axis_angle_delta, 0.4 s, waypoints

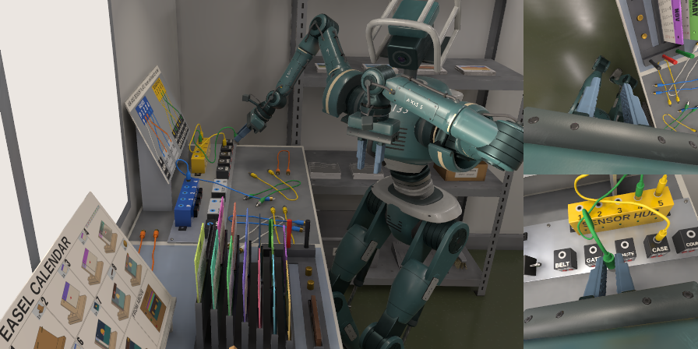R 214 -625 125, 55 -42 -73, -54 -84 8, 14. L 332 165 321, 0 1 -100, 34 -94 -1, 32. Base. Camera 1190 960 807, -52 -75 -41, -83 56 2

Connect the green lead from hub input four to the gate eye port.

right position: 3.8 0.2 -3.1; rotation: -0.40 -0.92 -0.06 19.4; gripper: 0.7
left position: 0.0 0.0 0.0; rotation: 0.60 -0.80 0.02 0.1
base: 0.0 0.0 0.0
